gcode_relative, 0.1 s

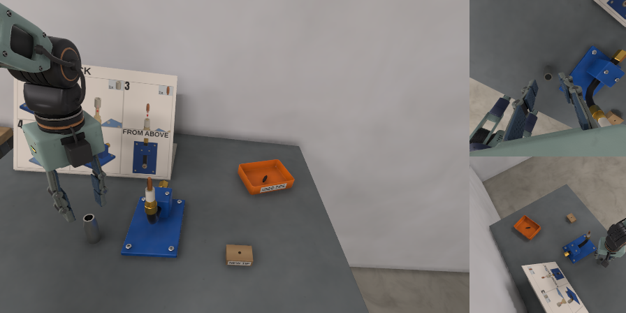R 556 53 119, -1 0 -100, 78 -63 0, 49. Camera 195 -194 544, 81 -7 -59, 2 -99 15

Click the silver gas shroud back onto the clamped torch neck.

G91 G1 X0.0 Y-0.1 Z-8.0
